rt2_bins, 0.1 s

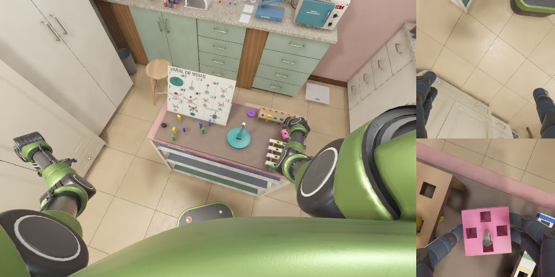R 481 -615 54, -2 -26 -97, -100 6 0, 52, tips 0 -33 145, 12 36 146, -12 35 146. L 442 593 188, 0 0 -100, -100 0 0, 126, tips 0 75 145, 12 -74 147, -12 -74 147. Base. Camera 95 -13 1021, 43 -10 -90, -22 -98 0

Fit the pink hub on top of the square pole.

0 128 128 133 128 128 128 180 128 127 128 128 128 128 128 128 128 128 128 128 128 128 128 0 128 128 128 128 128 128 128 128 128 128 128 128
